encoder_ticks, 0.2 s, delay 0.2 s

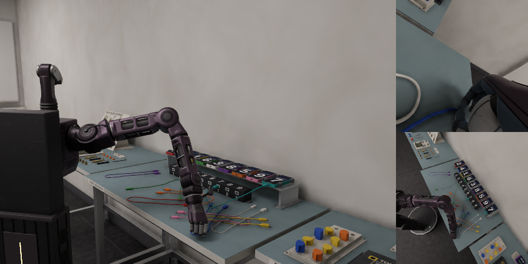R joints 135 65 107 94 -49 8 -57, -34 -625 2, 0 0 -100, -90 -44 0, 0, tips 15 33 90, 16 43 92, 5 36 60, -8 34 53, -18 33 48. Torso joints 652. Base. Camera -1124 -802 569, 97 17 -17, 17 -98 1
3584,2782,3262,3123,1490,2138,1403,0,15,33,90,16,43,92,5,36,60,-8,34,53,-18,33,48,652,0,0,2048

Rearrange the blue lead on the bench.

3741,2676,3169,3178,1515,2218,1329,0,17,48,81,19,28,81,5,37,55,-8,34,51,-18,34,45,652,0,0,2048
